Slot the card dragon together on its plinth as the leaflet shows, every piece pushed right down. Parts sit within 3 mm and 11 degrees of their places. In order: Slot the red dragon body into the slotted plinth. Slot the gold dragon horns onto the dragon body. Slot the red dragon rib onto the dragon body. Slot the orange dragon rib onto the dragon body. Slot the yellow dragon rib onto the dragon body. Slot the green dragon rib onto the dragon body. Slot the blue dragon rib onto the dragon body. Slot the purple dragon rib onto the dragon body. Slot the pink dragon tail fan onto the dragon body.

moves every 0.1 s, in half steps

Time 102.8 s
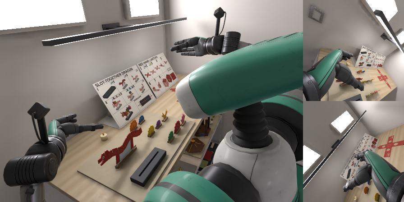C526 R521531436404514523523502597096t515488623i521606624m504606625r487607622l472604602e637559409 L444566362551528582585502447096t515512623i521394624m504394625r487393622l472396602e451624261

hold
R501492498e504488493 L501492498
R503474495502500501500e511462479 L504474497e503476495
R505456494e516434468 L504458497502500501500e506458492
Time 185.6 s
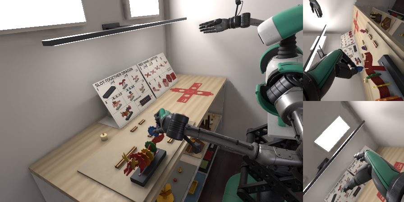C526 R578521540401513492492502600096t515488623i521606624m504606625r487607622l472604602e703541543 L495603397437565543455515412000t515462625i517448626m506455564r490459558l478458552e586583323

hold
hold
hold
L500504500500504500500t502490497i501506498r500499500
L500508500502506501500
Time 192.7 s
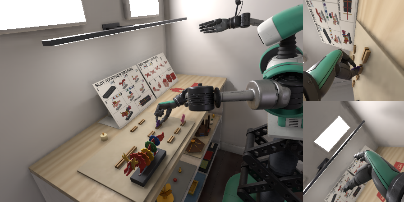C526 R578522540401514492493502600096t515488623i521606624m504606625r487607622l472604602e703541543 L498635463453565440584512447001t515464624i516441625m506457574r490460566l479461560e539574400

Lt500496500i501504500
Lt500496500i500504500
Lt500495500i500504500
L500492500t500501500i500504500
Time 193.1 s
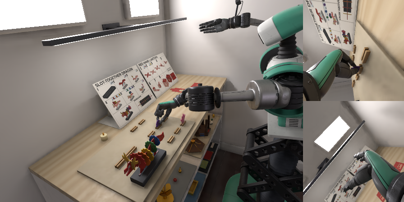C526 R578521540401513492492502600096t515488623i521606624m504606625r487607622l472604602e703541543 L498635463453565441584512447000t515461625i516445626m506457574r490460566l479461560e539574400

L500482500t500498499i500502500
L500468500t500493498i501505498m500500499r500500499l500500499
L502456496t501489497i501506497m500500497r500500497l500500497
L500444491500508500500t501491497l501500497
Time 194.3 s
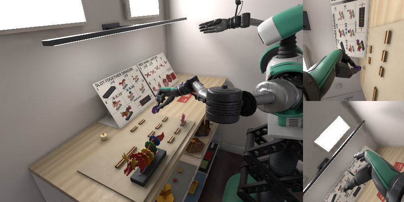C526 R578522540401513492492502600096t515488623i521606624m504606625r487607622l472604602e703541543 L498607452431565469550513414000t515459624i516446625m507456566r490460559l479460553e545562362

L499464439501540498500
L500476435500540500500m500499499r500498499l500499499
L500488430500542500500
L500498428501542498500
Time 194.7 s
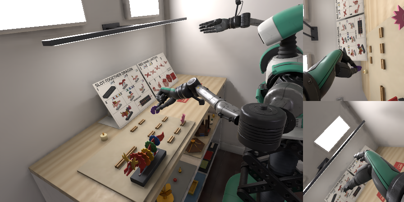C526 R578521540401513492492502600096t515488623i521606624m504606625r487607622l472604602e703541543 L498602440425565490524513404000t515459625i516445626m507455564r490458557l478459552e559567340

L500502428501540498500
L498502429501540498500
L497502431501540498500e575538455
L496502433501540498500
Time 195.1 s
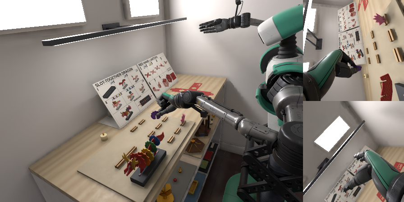C526 R578522540401513492492502600096t515488623i521606624m504606625r487607622l472604602e703541543 L498602426426565515493514401000t515459625i516445626m507455564r490458557l478459552e576575327

L497502436501538498500
L496500433501540498500
L497502431501542498500
L499504432501540498500
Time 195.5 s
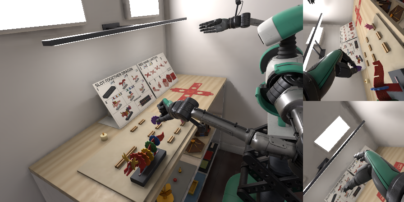C526 R578521540401513492492502600096t515488623i521606624m504606625r487607622l472604602e703541543 L498602413432564534467514407000t515459625i516445626m507455564r490458557l478459552e585580323

L500508435501534498500
L499514448501522498500
L499520466e504516502
L501520485e502508501
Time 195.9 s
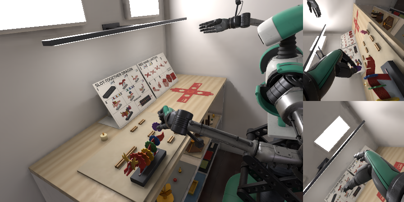C526 R578521540401513492492502600096t515488623i521606624m504606625r487607622l472604602e703541543 L498604404436564543456515412000t515459625i516445626m507455564r490458557l478459552e587583323

L500514496e499506502
L500508500499500497500e497498501
L500504500
hold
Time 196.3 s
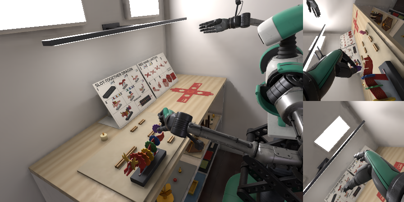C526 R578521540401513492493502600096t515488623i521606624m504606625r487607622l472604602e703541543 L498606404437565543456515412000t515459625i516445626m507455564r490458557l478459552e587583323

hold
hold
L500504496500506504500
L501508494501512507500
L500514496
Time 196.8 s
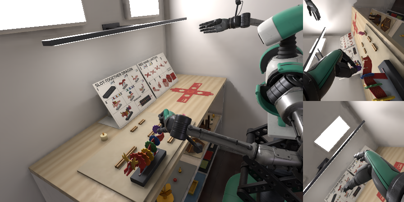C526 R578521540401514492492502600096t515488623i521606624m504606625r487607622l472604602e703541543 L498607403437563546451514414000t515459625i516445626m507455564r490458557l478459552e587584323

L501518498499504502500
L500522500
L500522500
L500522500
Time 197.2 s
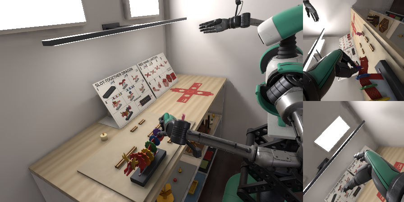C526 R578521540401513492492502600096t515488623i521606624m504606625r487607622l472604602e703541543 L498611403437563546451514414000t515459625i516445626m507455564r490458557l478459552e587584323

L500522500
L500522500
L500520500
L501518498
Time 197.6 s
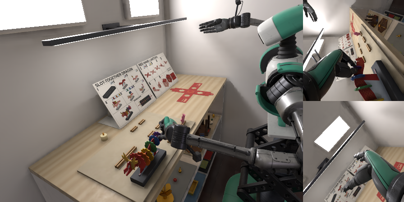C526 R578521540401514492492502600096t515488623i521606624m504606625r487607622l472604602e703541543 L498616403437563546451514414000t515459625i516445626m507455564r490458557l478459552e587584323

L503518499
L502516501
L500512500
Lt503494498
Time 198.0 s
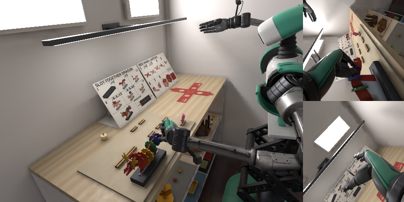C526 R578521540401513492492502600096t515488623i521606624m504606625r487607622l472604602e703541543 L498618403437563546451514414000t514459625i516445626m507455564r490458557l478459552e587584323

L498506499
Lm500500501
hold
Lt503494498
hold
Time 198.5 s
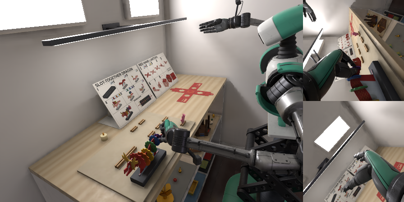C526 R578521540401513492492502600096t515488623i521606624m504606625r487607622l472604602e703541543 L498619403437563546451514414000t514459624i516445626m507455565r490458557l478459552e587584323

hold
L500504500t503493498
L500508500t503494498
Lt503495499i501506498r499500501l500500501
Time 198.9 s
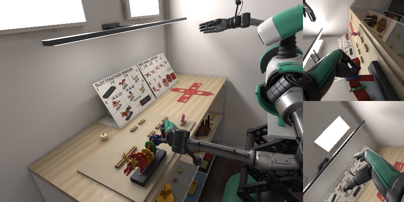C526 R578521540401513492492502600096t515488623i521606624m504606625r487607622l472604602e703541543 L498620403437563546451514414000t515459624i516446626m507455565r490458557l478459552e587584323

L500504500t502496499i501505498m500501501r499501502
Lm500501502r500501502l501501502
hold
Lt502495498
Lt502494498i501506498
Li501507498
L499500502t501497499i500504499
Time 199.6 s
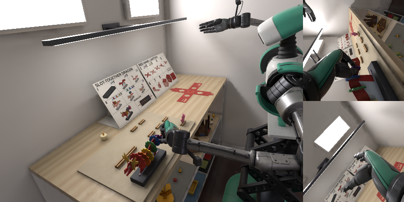C526 R578521540401513492492502600096t515488623i521606624m504606625r487607622l472604602e703541543 L498620403437563546451514414000t515459624i516445625m507456567r490459560l479460554e587584323

L499498502t500500501i500499500
Lt500501500
L500498500t500502500i500498500
Li500498500
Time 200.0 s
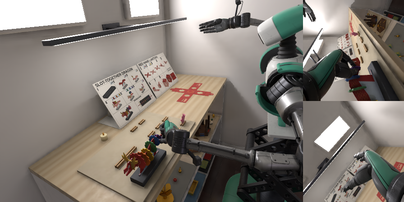C526 R578521540401514492492502600096t515488623i521606624m504606625r487607622l472604602e703541543 L498620403437563546451514414000t515461625i516444626m507456567r490459560l479460554e587584323

L502498501t500503500i499497500
L504494500t500509500i499492500m500500502r500500502l500500502
L510486498t500510500i499492500m500501504r500500503l500501503
L520472497r500500503l500502503
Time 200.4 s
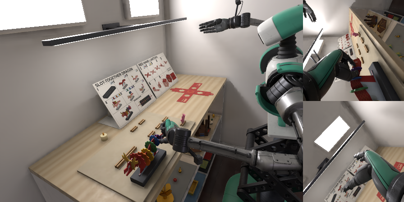C526 R578521540401514492492502600096t515488623i521606624m504606625r487607622l472604602e703541543 L499619403437563546451514414006t515468625i515437625m507456569r490459561l479460556e588584323

L531458496m500501503l500501503
L538456506500496500500t500501500m500500502r500500502
L540464527500486500500m500500502r500500502
L534478549500474500500m499500502l500500501
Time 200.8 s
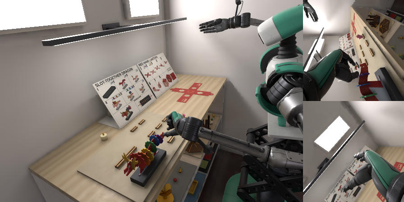C526 R578521540401513492492502600096t515488623i521606624m504606625r487607622l472604602e703541543 L507610406435563542456513411011t515472625i515435625m507457573r490459564l478461559e594585321

L522490563500466500500m499499502r500501501e509484496
L509498565500464500500r500501501e487472500
L501500564500466500500r500501501
L497502559500468500500
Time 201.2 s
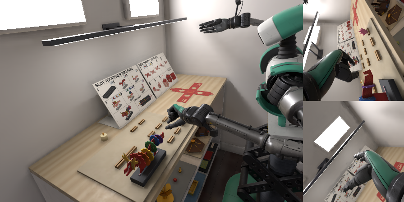C526 R578522540401513492493502600096t515488623i521606624m504606625r487607622l472604602e703541543 L508610418427564525479513403011t515472625i515434626m506456574r490460566l478461559e593580320

L496502556500470500500
L497500555502472501500
L494500555502470501500
L493500562500466500500
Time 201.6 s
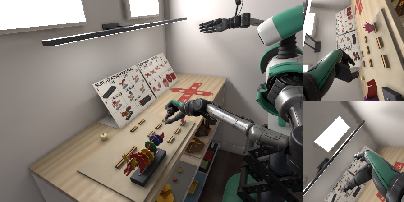C526 R578521540401514492493502600096t515488623i521606624m504606625r487607622l472604602e703541543 L507611428424564510498514401011t515472625i515434626m506456574r490460566l478461559e582576324

L492500568500462500500
L497500572501460503500
L503500573501458503500
L515502573499458502500
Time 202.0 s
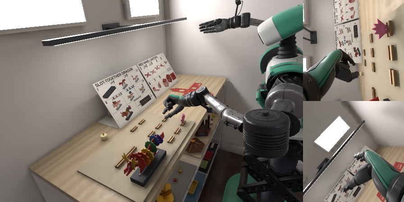C526 R578521540401514492493502600096t515488623i521606624m504606625r487607622l472604602e703541542 L507611442425565490524514404011t515472625i515434626m506456574r490460566l478461559e561570337

L525502566500460500500e405460620
L536502561500460500500
L543502553500460500500
L552504549498460499500
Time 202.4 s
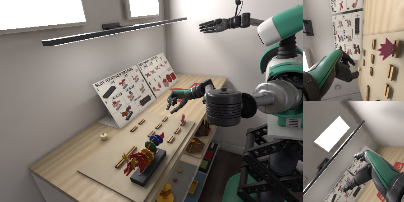C526 R578522540401514492493502600096t515488623i521606624m504606625r487607622l472604602e703541542 L515612453430565471549514414011t515472625i515434626m506456574r490460566l478461559e545564361

L554504543498460499500
L555504541498460499500e474494635
L554508539498460499500
L552514540498460499500e498502631
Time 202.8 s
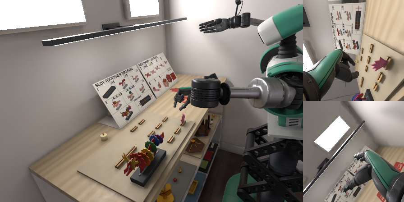C526 R578521540401513492493502600096t515488623i521606624m504606625r487607622l472604602e703541542 L526613460442566452571513431011t515472625i515434626m506456574r490460566l478461559e539563387

L547526540498462499500e507500623
L536538534497466501500e514496606
L525546526500474500500e516496582
L513546513e514492552
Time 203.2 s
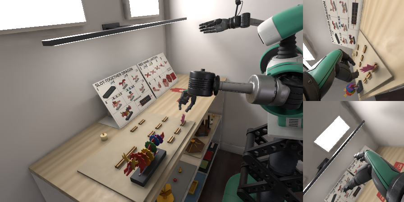C526 R578522540401514492493502600096t515488623i521606624m504606625r487607622l472604602e703541542 L533622466453565441584512447011t515472625i515434626m506456574r490460566l478461559e541563409

L504534506500496500500e509486527
L500520500e506486514
L500514500e504488509
L500506500e505484507
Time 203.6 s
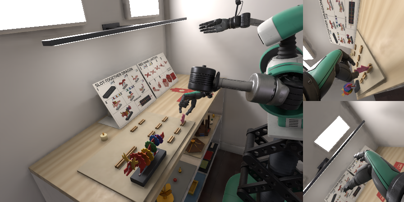C526 R578521540401513492493502600096t515488623i521606624m504606625r487607622l472604602e703541543 L533626466453565440584512448011t515472625i515434626m506456574r490460566l478461559e542561413

Le504484504
hold
hold
hold
hold
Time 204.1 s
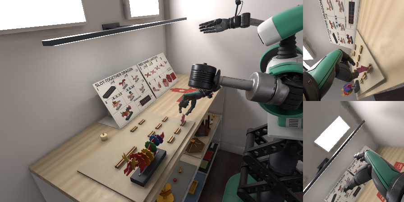C526 R578521540401514492492502600096t515488623i521606624m504606625r487607622l472604602e703541543 L533626466454565440584512448011t515472625i515434626m506456574r490460566l478461559e543559414

L500512500t500495500i500504500e504494509
L500526500t500494500i500505500e506492514
L500532500t500494500i500506500e508498520
L500528500t500494500i500506500
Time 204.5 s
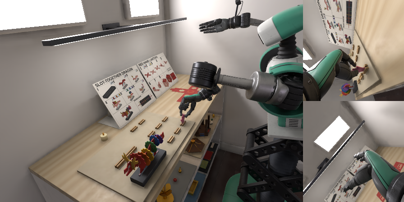C526 R578522540401514492493502600096t515488623i521606624m504606625r487607622l472604602e703541542 L533631466454565440584512448003t515466625i515440626m506456574r490460566l478461559e544558416

L500520500501500498500t500494500i501506500
L501512498t500494500i501506500
Lt500494500i501506500
L500500500t500496499i500504499
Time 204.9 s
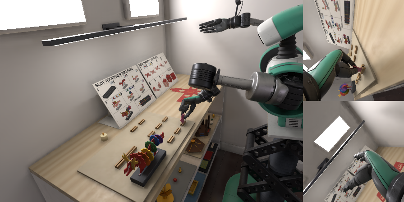C526 R578521540401513492493502600096t515488623i521606624m504606625r487607622l472604602e703541542 L533633466454566440585512448000t515460625i516445626m506456574r490460566l478461559e544559417

Lt501493497i501508497m500500498r500499498l501499499
Lt501492497i501508497m500500497r500500497l501499497
L500492500t501491497i501509497
L500482500m501500497r500500497l500500497
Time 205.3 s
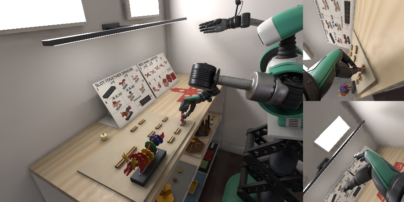C526 R578522540401514492492502600096t515488623i521606624m504606625r487607622l472604602e703541543 L533632466454566440584512448000t515460624i516446626m506456572r490460563l479461556e544559417

L499468497m501500497r500500497
L498456495500502500500m500500497l500500498e505462489
L493444487500510500500m500500497r500500497l500499498e508436475
L485438481500520500500e506428449
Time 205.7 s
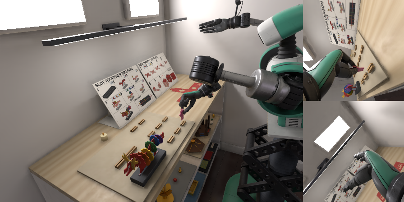C526 R578522540401514492492502600096t515488623i521606624m504606625r487607622l472604602e703541543 L532625465452566442583512446000t515460624i516446626m506456568r491460560l479460554e545552414

L472442475502530501500m500500497r499499498l500499498
L462452469500538500500e493466395
L450454470502542501500e494480378
L446462473502542501500m500499499r500498499
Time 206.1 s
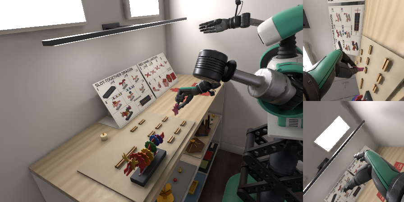C526 R578522540401514492492502600096t515488623i521606624m504606625r487607622l472604602e703541543 L524613460438566458565513425000t515460624i516446626m506456565r490459558l478459552e544543394

L445464472502542501500e504514363
L445464472500542500500e509540354
L446466466500542500500e520562351
L447470458502542501500e537570353
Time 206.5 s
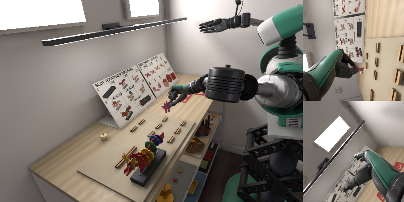C526 R578521540401513492492502600096t515488623i521606624m504606625r487607622l472604602e703541543 L513606455428566478540513409000t515460624i516446626m506455565r490457557l478459552e546549367

L454476445502542501500e555576355
L463480436502542501500e572576366
L477488430501542498500e584582379
L488494427501542498500
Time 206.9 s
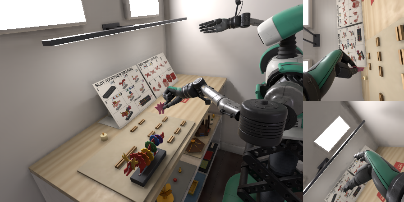C526 R578521540401513492492502600096t515488623i521606624m504606625r487607622l472604602e703541543 L506603444425566500512514402000t515460624i516446626m506455565r490457557l478459552e559564340

L496502424500542500500
L500502426502542501500
L502502429503540499500e583544452
L503500432501538498500e568528467
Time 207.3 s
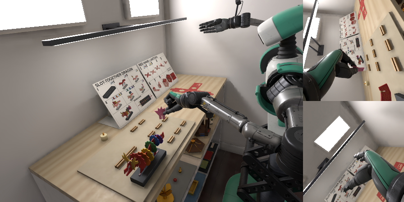C526 R578521540401513492492502600096t515488623i521606624m504606625r487607622l472604602e703541543 L507602430427565522485516402000t515460624i516446626m506455565r490457557l478459552e578578326

L501502431499538497500
L498502429501540498500
L493504429503540499500
L486508435501536498500
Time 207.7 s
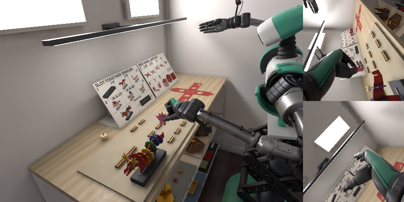C526 R578521540401513492492502600096t515488623i521606624m504606625r487607622l472604602e703542542 L506603416434564540461516410000t515460624i516446626m506455565r490457557l478459552e588584322

L485512450501526498500
L489518470
L494520486
L497516496
